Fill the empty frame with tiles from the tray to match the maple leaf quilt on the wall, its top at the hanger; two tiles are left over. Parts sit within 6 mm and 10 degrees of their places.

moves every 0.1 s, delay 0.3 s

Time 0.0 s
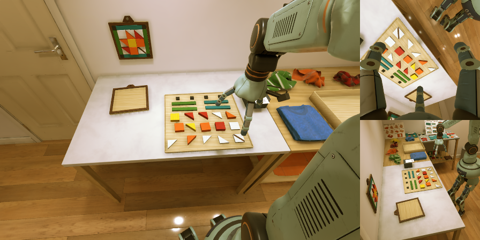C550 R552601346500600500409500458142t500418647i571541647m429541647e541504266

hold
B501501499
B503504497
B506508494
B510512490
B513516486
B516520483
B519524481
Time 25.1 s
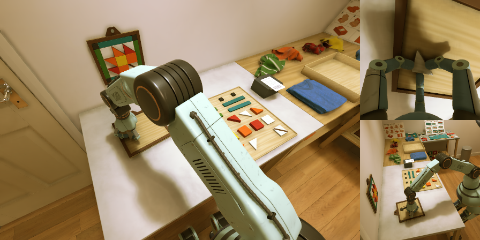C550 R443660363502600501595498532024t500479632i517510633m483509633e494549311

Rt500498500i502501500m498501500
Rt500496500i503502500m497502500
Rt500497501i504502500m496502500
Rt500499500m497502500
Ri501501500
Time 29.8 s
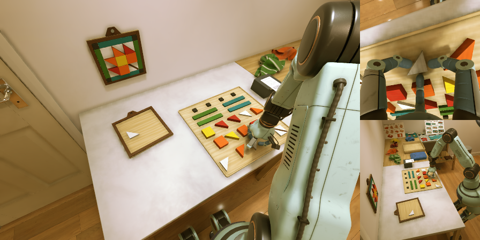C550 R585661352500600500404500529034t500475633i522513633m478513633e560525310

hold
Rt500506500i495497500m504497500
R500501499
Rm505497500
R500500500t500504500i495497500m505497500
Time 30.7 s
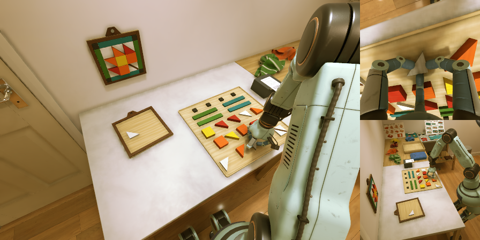C550 R585661352500600500404500529025t500480634i518510634m482510634e560526311

R500498500
R500495500t500504498i495497497m505497497
R500485500i494496497m506496497
R496475501500501500500
R480474504500506500500t500506497i493495495m507495495
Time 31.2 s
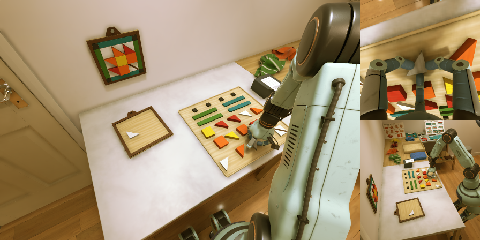C550 R585661352500600500404500529024t500479632i517510632m483510632e560526311

R461481509499511500500
R446489514499516500500
R439496516500519500500
R436500516500520501500
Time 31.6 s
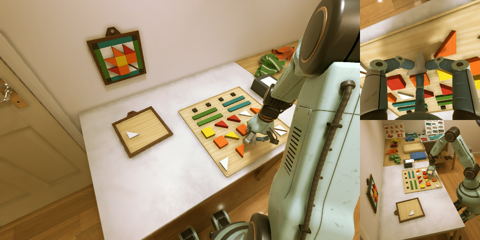C550 R579652353500600501406500535024t500479632i517510632m483510632e556521305

R436501515500519501500
R434500516500520501500
R435500516500520501500
R436500516500520501500
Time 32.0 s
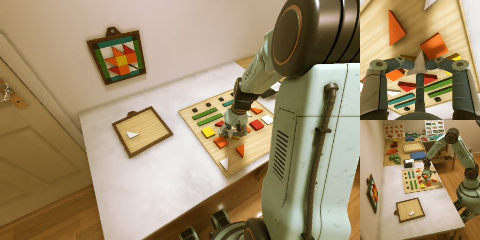C550 R553650360501600500419501559024t500479633i517510632m483510632e546520304

R435501516500520501500
R434501516501520501500
R435500516501519501500t500507496i493494495m507494495
R435500516500520501500
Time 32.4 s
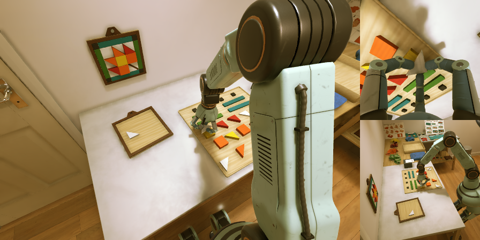C550 R525650367501600500440501580024t500479633i517510632m483510632e535523307

R437501516500520501500
R436501516500519501500
R435501517500519501500
R435500517501520501500
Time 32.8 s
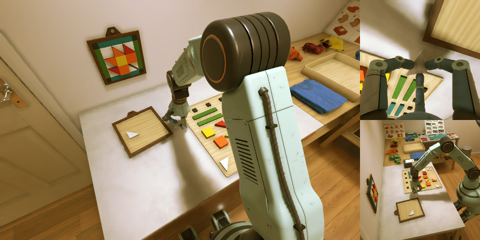C550 R497650374502600500467501594024t500479633i517510632m483510632e523530312

R436501516501520501500
R437503516501519501500
R442507515500518501500
R458515510500513501500
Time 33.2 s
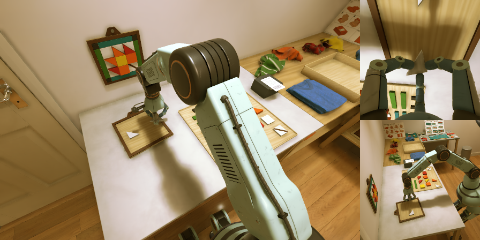C550 R469650382502600500496500600024t500479633i517510632m483510632e510542317

R479522505501506501500
R493516503501502501500i494494495m506493495
hold
hold
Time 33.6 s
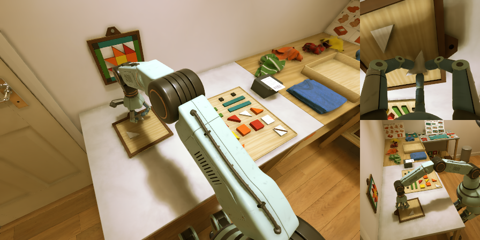C550 R448654387502600500518500598024t500479633i517510632m483510632e498560321

R501500500
R501501500
R501507502499500500500
R501511504497500499500
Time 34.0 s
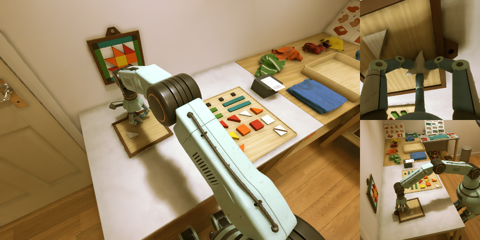C550 R447657387501600500519500598024t500479633i517509632m483509632e496564322

R501509503
hold
hold
Ri495494496
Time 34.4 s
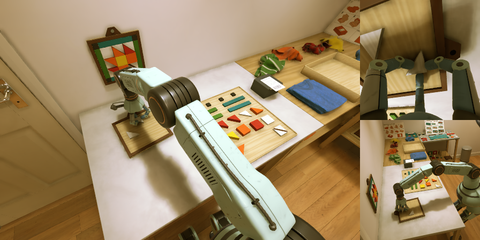C550 R448660388502600498519502598024t500478633i517509632m483509632e496567323

hold
Rt500504498i497497498m503496498
Rt500501500i499500500m500500501
Rt500498500i502501500m498501500
Rt500495500i504502500m496502500
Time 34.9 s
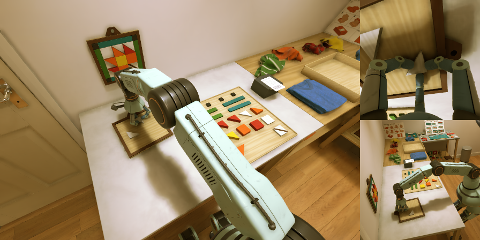C550 R448660388502600498519502598024t500478633i517509632m483509632e496568324

hold
Rt500498500i503502500m497502500
hold
Ri501501500
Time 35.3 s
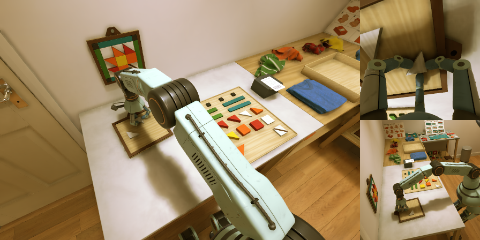C550 R448660388502600498519502598029t500475633i519510632m481510632e496568324

Rm500501500
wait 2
R500491500
R500483500
R500480500501500501500
R500482500502500502500
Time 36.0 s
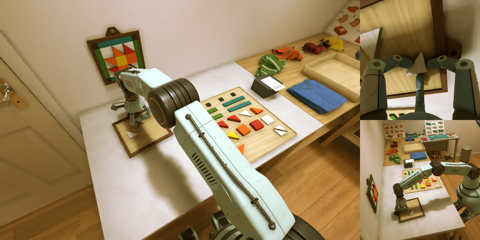C550 R448660388502600498519502598033t500474633i521512632m479512632e496568324

R500488500
hold
hold
hold
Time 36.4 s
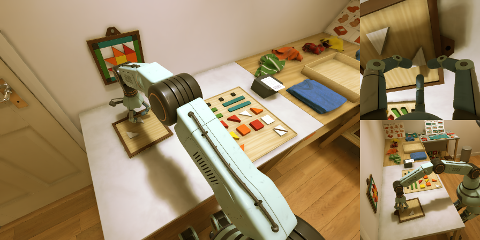C550 R448653388500600499519501598033t500474633i521512632m479512632e497563322

Ri501500501
Rt500494505i506504506m494503506
Rt500478513i521512514m479512514
Rt500460515i534520515m466520515
Rt500453508i539522509m461523509
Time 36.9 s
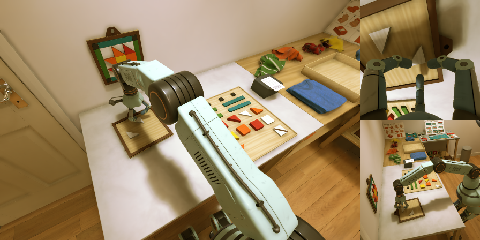C550 R448652388500600499519501598034t500474633i522512633m479512633e497562322

hold
Rt500481498i518510498m482510498
hold
Ri505503498
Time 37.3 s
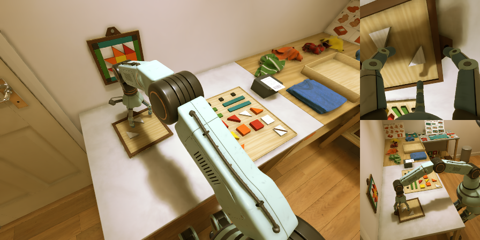C550 R448652388500600499519501598121t500430649i559534649m441534649e497562322

R501498500501499500500t500505500i496498499m503498499
R509490500t500513499i490495499m509495499
R520483499499498500500t500512499i490495499m509495499
R540487500498495499500t500510499i491495499m509495499
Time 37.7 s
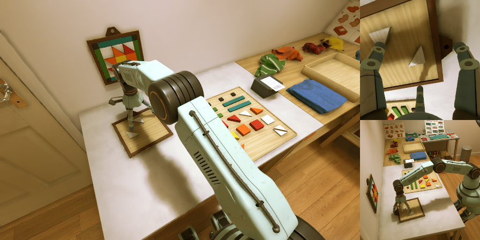C550 R448652388500600500519500598142t500418647i570540647m430540647e497562322

R556496500498493499500t500507500i490494500m510494500
R566500500497493499500t500505500i489493500m510494500
R567500499497493498500t500505500i489493500m511494500
R566500499497492498500t500506500i489494500m510494500
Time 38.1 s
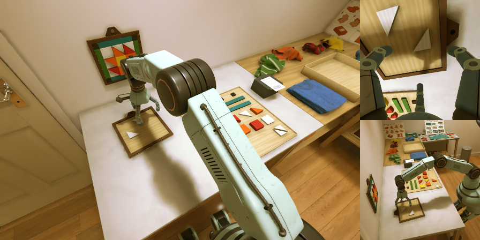C550 R460647388501600499513501599118t500432646i558534646m442534646e502554321

R567499499497492498500t500507500i489494500m511494500
R566500500497492498500t500508500i489494500m511494500
R567500500497492498500t500509500i490494500m510494500
R567500500497493499500t500509500i491495500m510494500
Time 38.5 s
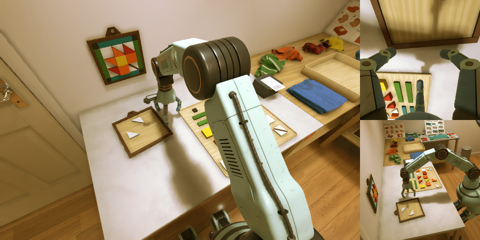C550 R489647387502600495502505600094t500440647i545526646m454526647e516542320

R568500500497493499500t500509500i496498500m504497500
R567500500497492498500t500511500i497498500m504498500
R566500500497492498500t500512500m502499500
R567500500497492499500t500501499i496498499m504498499
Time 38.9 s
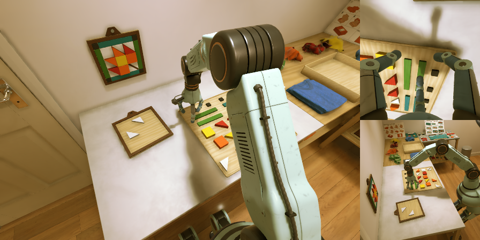C550 R519647387504600491490509599069t500450647i533519646m466520647e528537320

R566500500497493499500t500504499i491495498m509495498
R567500500497492499500t500502500i498499500m502499500
R566500500497492499500t500508499i495497499m505497499
R567500500497492498500t500503500i504502501m496502501
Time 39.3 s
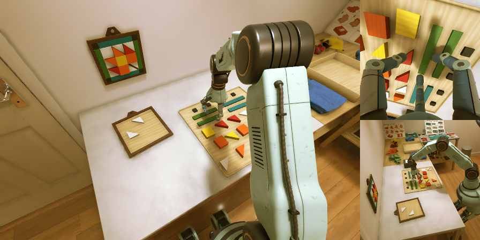C550 R548647386506599487479514597058t500459646i531518646m469518646e540535322

R567501500497493498500i504502501
R566501499496493499500t500499501
R568501499496492499500
R565501500497492499500
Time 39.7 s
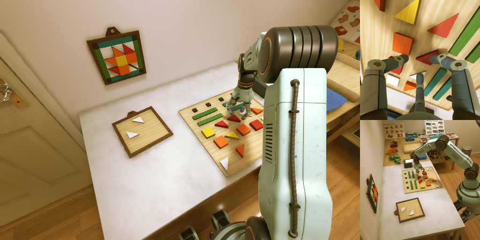C550 R576647386508598484468518593050t500465646i528516646m472516646e552538324

R561502500497493500500
R545510500498495500500
R528517500499497499500
R511513500
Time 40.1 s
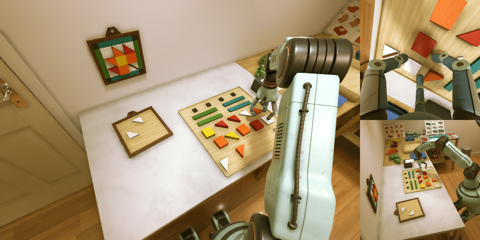C550 R605647385510597480457523588055t500464647i531518647m469518646e566544327

hold
hold
hold
hold
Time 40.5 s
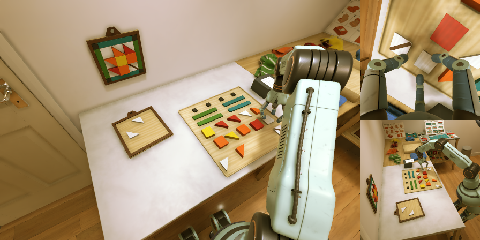C550 R616652384511597478454525585055t500464647i531518647m469518646e574551329

hold
R501509500
R502516500
R501512500500501500500
hold
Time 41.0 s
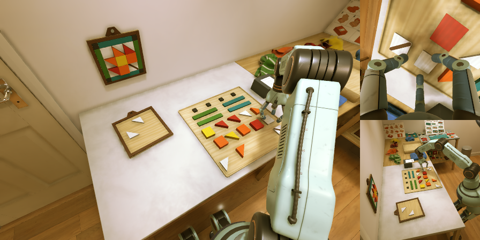C550 R616652385512597478454525585055t500464647i531518647m469518646e573551329

hold
hold
R500501500
hold
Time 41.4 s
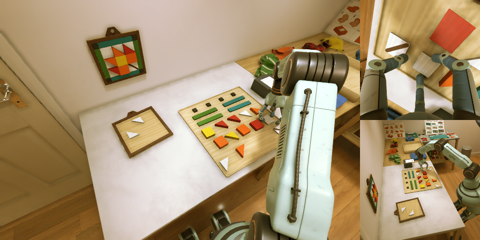C550 R616656384511597478455525586055t500464647i531518647m469518646e574553330

R500501499
R500501500
hold
R500500500
hold
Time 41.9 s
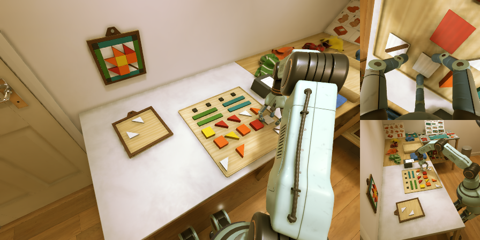C550 R616657384511597478455525586055t500464647i531518647m469518646e574553330

Rt500505500i496498500m504498500
hold
R500499499t500505500i496498500m504498500
Rt500504500i496498500m504498500
Rt500503499i496498499m504498499
Rt500505498i493496497m507496497
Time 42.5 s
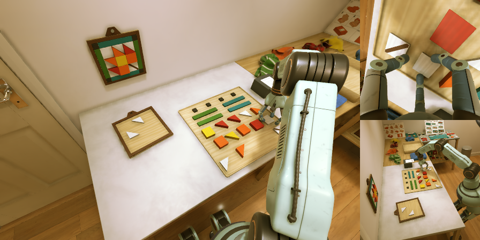C550 R616657384511597478455525586049t500468647i529516647m471516646e574553330

R500494501
R499481500
R487476499500503500500
R467480498501507500500
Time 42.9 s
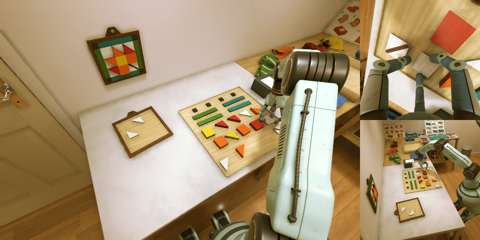C550 R616656384511597478455525586044t500472646i528515647m472514647e574553330

R449487498502511500500
R440494497502514500500
R437498496501515501500
R435500496501515501500
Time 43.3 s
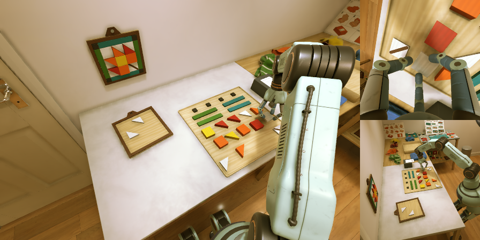C550 R609648384511597479459524588041t500475645i528513646m472513646e570547327

R436500496501515501500
R435500496501515501500
R437500496501515501500
R437500497501515501500
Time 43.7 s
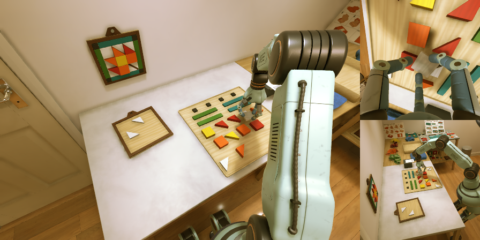C550 R583647383507598480479521595041t500475645i528513646m472513646e557539324

R437500497501514501500
R437499497501514502500
R436500496501515502500
R435500496500516501500
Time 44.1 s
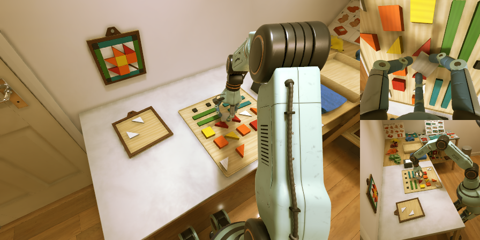C550 R554647381502598481501519598041t500475645i528513646m472513646e546536322

R436500496500515501500
R436500496500515502500
R436500496500515502500
R436500497500515502500
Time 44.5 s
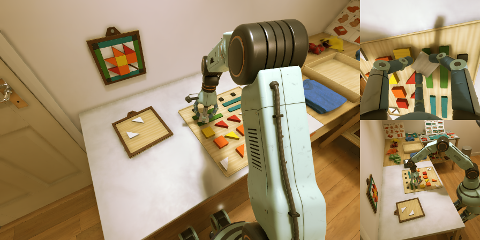C550 R527647380497598482523518596041t500475645i528513646m472513646e535535320

R437500497499514502500
R436500497499515502500
R436501497499515501500
R436500497499515501500
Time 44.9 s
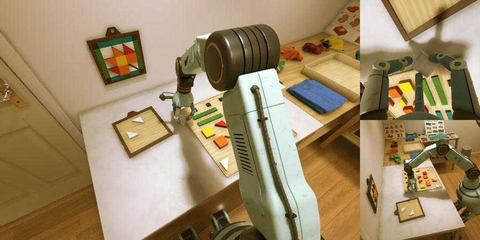C550 R499647379492598483543518588041t500475645i528513646m472513646e524537319

R436500496499515502500
R436500496499515502500
R436501497499515502500
R437502497499514502500
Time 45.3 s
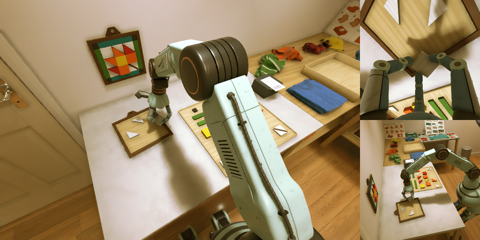C550 R471647378488598484561520576041t500475645i528513646m472513646e513543320

R448508498499512502500
R466516499499508502500
R484516500500504501500
R495509500
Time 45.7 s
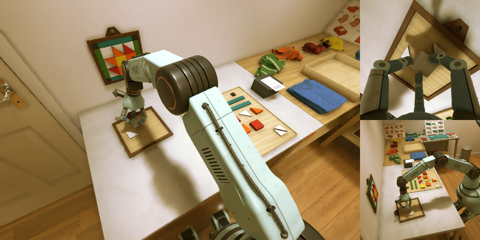C550 R443647376483597486576523561041t500475645i528513646m472513646e501553320

hold
R501500501
hold
hold
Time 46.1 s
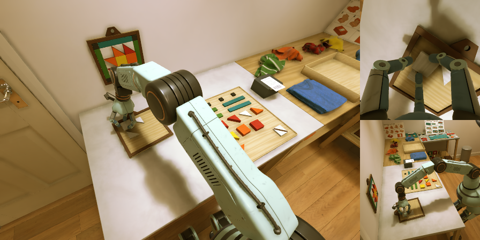C550 R434653376481597486580524555041t500475645i528513646m472513646e496560320

hold
hold
R500499500
hold
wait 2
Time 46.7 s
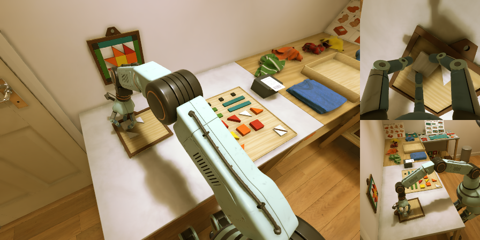C550 R434653376480597487580524555041t500475645i528513646m472513646e496560320

R501502501
R502504501
R502507501
R501509500
R501507499
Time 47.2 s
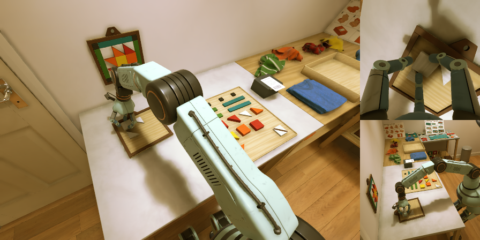C550 R434653376480597487580524555041t500475645i528513646m472513646e496560320

hold
R501500500
hold
hold
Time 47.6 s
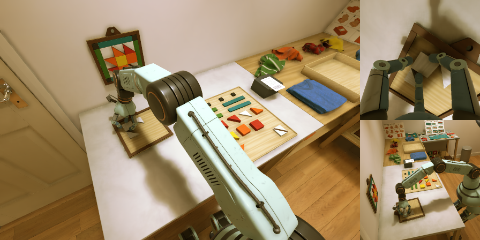C550 R435656376481597486580524555041t500475645i528513646m472513646e496561321

hold
R499499499t500499501i493499499m507499499
R498499498t500496501i496501500m504501500
Rt500493501i500503500m500503500
Rt500493501i501504500m499504500
Ri502503500
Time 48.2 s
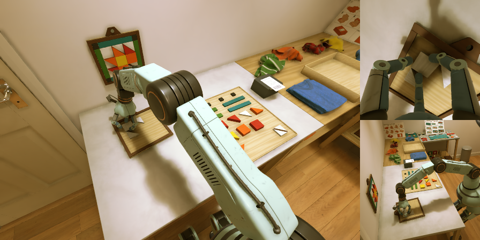C550 R434656376480597487580524555042t500474645i528513646m472513646e496561321

hold
R500499500500500499500i501501500
R500493500503500496500
R499487500506500492500
